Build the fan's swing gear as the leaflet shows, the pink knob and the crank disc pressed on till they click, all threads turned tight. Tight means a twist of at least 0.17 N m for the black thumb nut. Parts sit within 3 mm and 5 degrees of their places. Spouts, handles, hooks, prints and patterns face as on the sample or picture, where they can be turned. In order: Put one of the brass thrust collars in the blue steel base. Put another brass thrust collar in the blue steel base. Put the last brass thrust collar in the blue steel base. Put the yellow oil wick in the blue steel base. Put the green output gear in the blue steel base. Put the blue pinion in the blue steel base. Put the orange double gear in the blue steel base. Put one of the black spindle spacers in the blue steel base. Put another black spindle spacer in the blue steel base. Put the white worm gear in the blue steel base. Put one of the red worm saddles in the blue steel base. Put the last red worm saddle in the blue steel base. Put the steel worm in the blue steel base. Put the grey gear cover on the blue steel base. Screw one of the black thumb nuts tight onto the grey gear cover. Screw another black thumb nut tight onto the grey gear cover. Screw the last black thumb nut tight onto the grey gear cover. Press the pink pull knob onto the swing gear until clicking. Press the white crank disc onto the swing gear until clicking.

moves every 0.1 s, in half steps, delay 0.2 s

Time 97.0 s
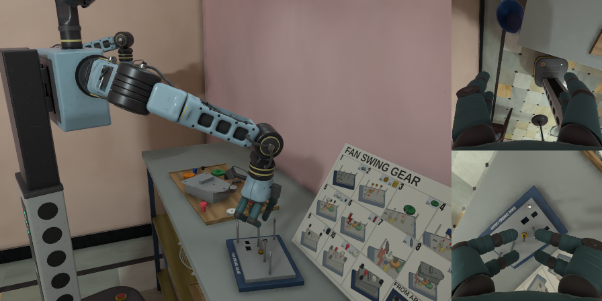C518 R515614455490599507552500586021t519481609i519518609m481519609r481481609e452528443 L391564658500600500558500418112t519566631i519434631m481434631r481566631e317527659

R519500631503416520500
R515504629501414520500
R511506630499414518500e582524583
R509508630497414519500e577524594
R507508631495414517500
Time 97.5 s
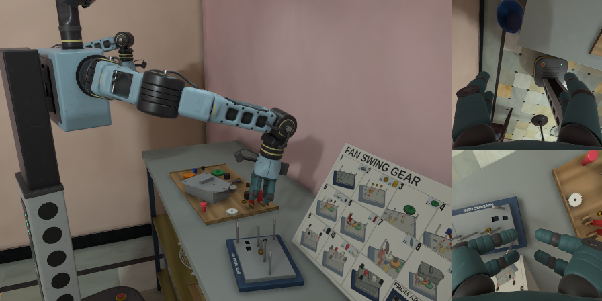C518 R519610477476597501504500600021t519481609i519518609m481519609r481482609e465533452 L392564658500600500558500418112t519566631i519434631m481434631r481566631e317527659

R505510631493412516500
R501512632491414516500
R499514632488414514500
R495516633486414513500
R491516634486414511500
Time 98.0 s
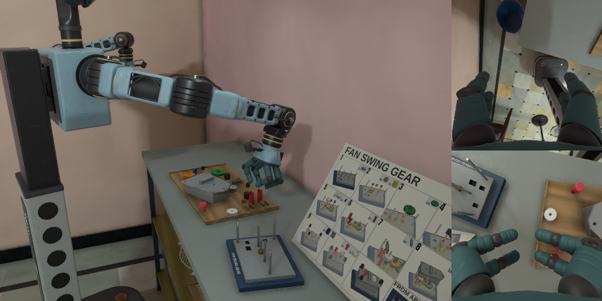C518 R521612502469593481447500585021t519481609i519518609m481519609r481482609e479538472 L392564658500600500558500418112t519566631i519434631m481434631r481566631e317527659

R487518634483414509500
R483518635483414507500
R479522634482414503500e499514636
R475524634484416501500
R473526635484416499500
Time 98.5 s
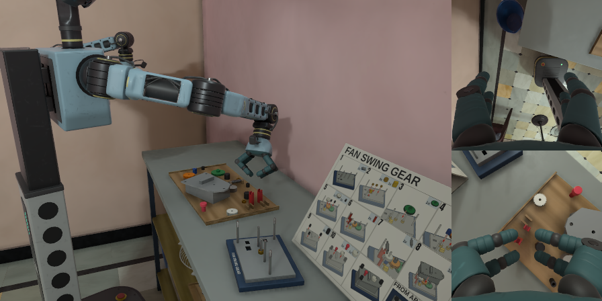C518 R520615528480587456408500540021t519481609i519518609m481519609r481482609e485543499 L391564658500600500558500418112t519566631i519434631m481434631r481566631e317527659

R469530633484418499500
R466536628483422497500
R465540616485428497500
R471540590489444496500
R478538561495462497500
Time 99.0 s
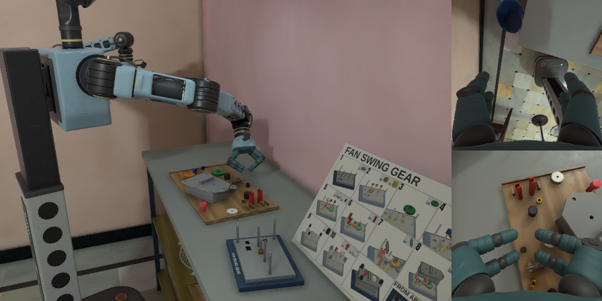C518 R516621558513580441402500478021t519481609i519518609m481519609r481482609e481547525 L391564658500600500558500418112t519566631i519434631m481434631r481566631e317527659

R489528530497480496500
hold
R498506500
hold
hold
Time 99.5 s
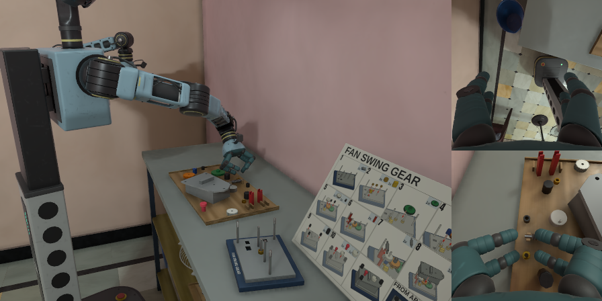C518 R512627570530576443412499453021t519481609i519518609m481519609r481482609e474552536 L391564659500600500558500418112t519566631i519434631m481434631r481566631e317527659

hold
hold
hold
R501500494
hold
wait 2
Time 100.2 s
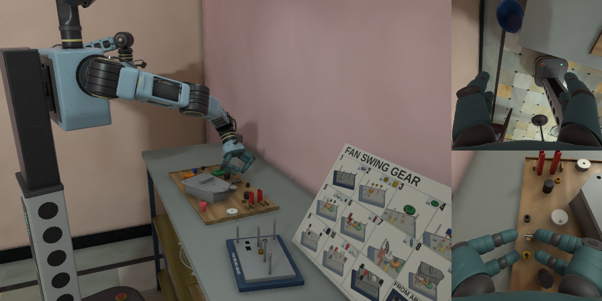C518 R512628571531576443412500453021t519481609i519518609m481519609r481482609e474552536 L391564659500600500558500418112t519566631i519434631m481434631r481566631e317527659

hold
R500510498
R500524498
R500532500
R498534498
R500528498502500500500
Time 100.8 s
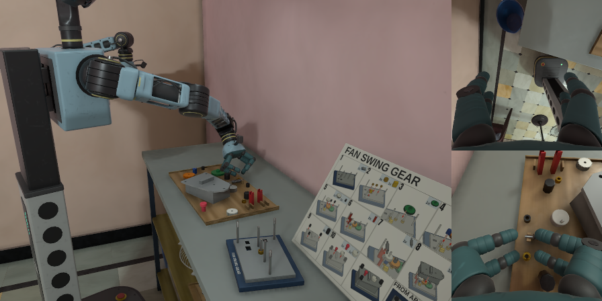C518 R513629570530576443412500453021t519481609i519518609m481519609r481482609e473553537 L391564658500600500558500418112t519566631i519434631m481434631r481566631e317527659

R500520498
R499512496
hold
hold
Rr500500501
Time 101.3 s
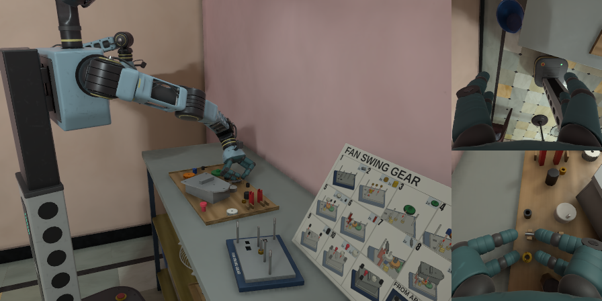C518 R512634571530577443412500453021t519481609i519518609m481519609r481482609e470556539 L391564658500600500558500418112t519566631i519434631m481434631r481566631e317527659

hold
hold
Rt500505500i500495500m500496501r500504501
hold
Rt500505500
Rt500505500i500495500m500495500r500505500
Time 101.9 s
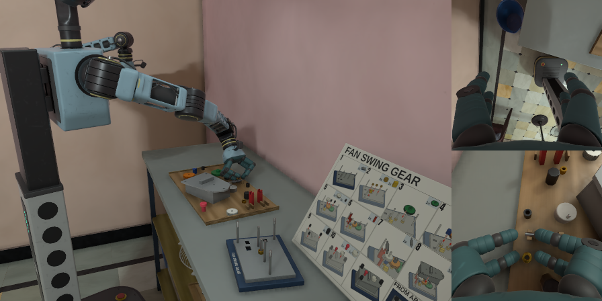C518 R513634571530577444412500453019t519482609i519517609m481519608r481482609e470556539 L391564658500600500558500418112t519566631i519434631m481434631r481566631e317527659

Rt500505500i500495500r500505500
Rt500505500m500499500r500505500
Rt500505500i500495500r500505500
Rt500505500i500495500r500505500
Rm500500501r500505500
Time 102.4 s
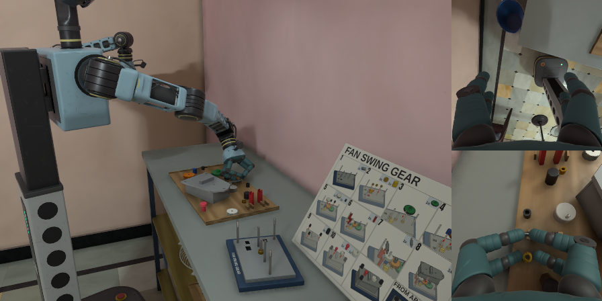C518 R512634570530577444412500453004t519490609i519511609m481518609r481486609e471556539 L391564658500600500558500418112t519566631i519434631m481434631r481566631e317527659

Ri500497500r500505500
Ri500497500m500500501r500505501
Ri500498499m500499500r500500499
R497504496
R497500496
R498492498
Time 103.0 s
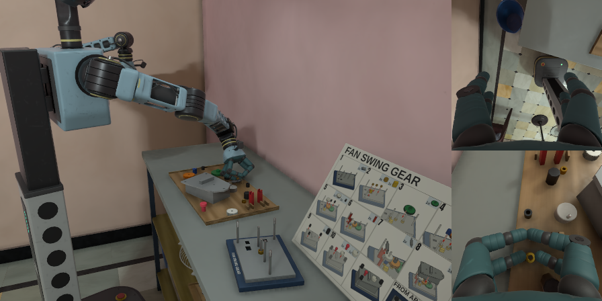C518 R513634571530577444412500453000t519494610i519507610m481519608r481491609e470556539 L391564658500600500558500418112t519566631i519434631m481434631r481566631e317527659

R500482498
R500476498r500501500
R497472496i500499498
R497476496
Re504486501
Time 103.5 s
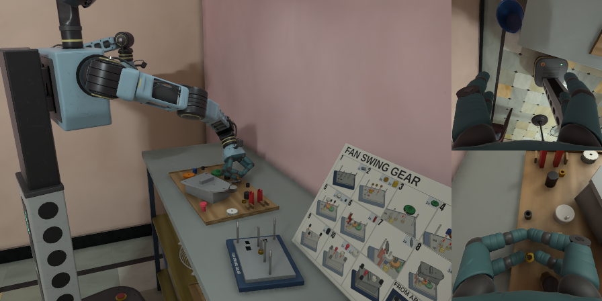C518 R513632571530577443412500453000t519494610i519507610m481518609r481490608e472555538 L391564659500600500558500418112t519566631i519434631m481434631r481566631e317527659

hold
Rt500501499
hold
hold
R499486494
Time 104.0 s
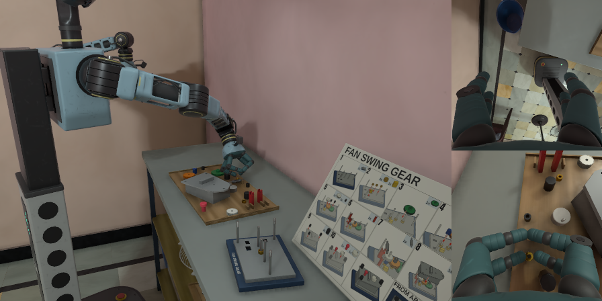C518 R512629571531577443412500453000t519494610i519508609m481518609r481491608e473552537 L391564659500600500558500418112t519566631i519434631m481434631r481566631e317527659

R500474488
R503460461500504500500
R505454426500508500500
R507456391500514502500
R509460364500518502500
R508466350500520502500
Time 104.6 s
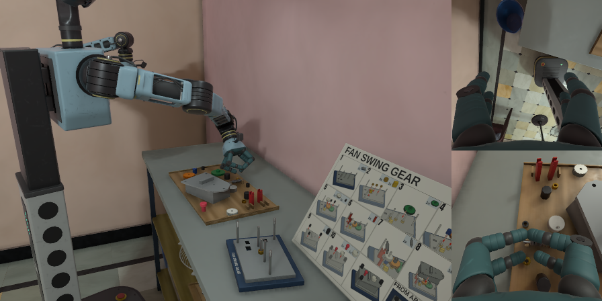C518 R513625568530577443412500453000t519494610i519508609m481518609r481491608e478548531 L391564659500600500558500418112t519566631i519434631m481434631r481566631e317527659

R509472342498520500500e528464367
R509478342498520500500
R507482340498520500500
R507484340498520500500
R507486340498520502500
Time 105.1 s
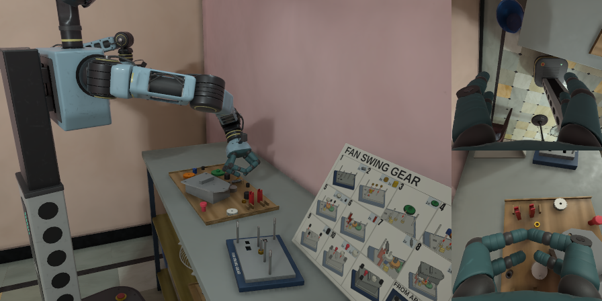C518 R515618541524577441407501463000t519494610i519508609m481518609r481491608e486541504 L391564658500600500558500418112t519566631i519434631m481434631r481566631e317527659

R509486340498520502500
R509488342498520500500
R509490342498520500500
R507490344500520500500
R507492344500520500500
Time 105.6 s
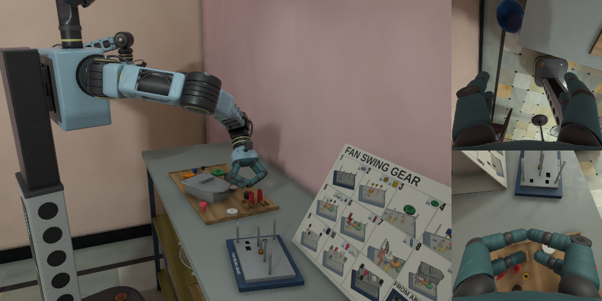C518 R517615507514577438403500477000t519494610i519508609m481518609r481491608e482537479 L391564658500600500558500418112t519566631i519434631m481434631r481566631e317527659

R507492344500520500500
R507492344498520500500
R507494344498520500500
R507494344498520498500
R507496344498518498500
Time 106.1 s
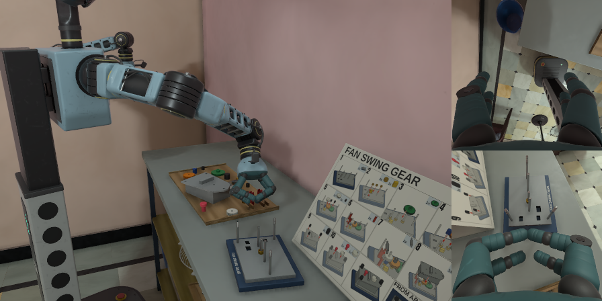C518 R518614476505577437400500491000t519494610i519508609m481518609r481491608e472535460 L391564658500600500558500418112t519566631i519434631m481434631r481566631e317527659

R508498348498518498500
R507500357500516500500
R506502383500514500500
R503502414500510500500
R501502449
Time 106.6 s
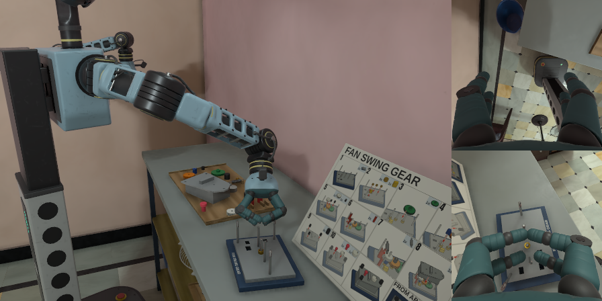C518 R520613445497577436400499504000t519494610i519508609m481518609r481491608e463533450 L391564658500600500558500418112t519566631i519434631m481434631r481566631e317527659

hold
hold
hold
R498498500500500498500
hold
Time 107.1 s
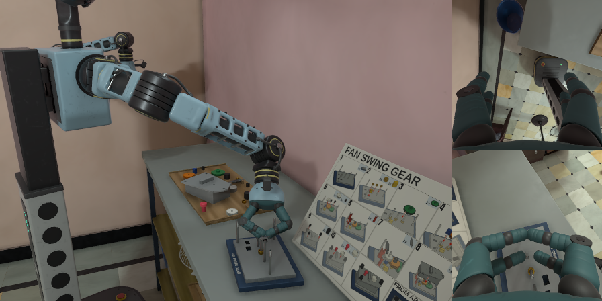C518 R521614434494577436400499509000t519494610i519508609m481518609r481491608e461533449 L392564658500600500558500418112t519566631i519434631m481434631r481566631e317527659

hold
Rt500500499
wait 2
Rt500501499
hold
R496498503
Rt500501500i500497500m500496500r500504501
hold
Rm500496501r500504501
Rm500496500r500503500
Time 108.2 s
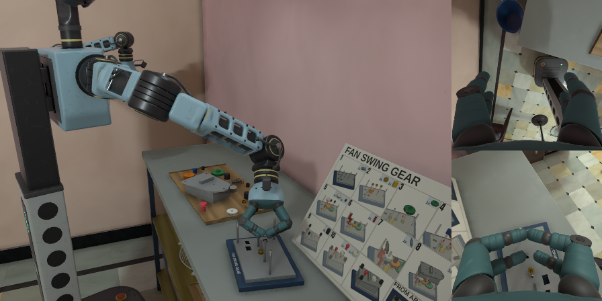C518 R521614434494577436400500509000t519494609i519507609m481516609r481492609e461533449 L392564658500600500558500418112t519566631i519434631m481434631r481566631e317527659

Ri500498499m500495500
Rm500495500r500501500
R497496509t500487499i500513499m500507500r500486500
R496490523500498500500m500508500
R495488552500494500500
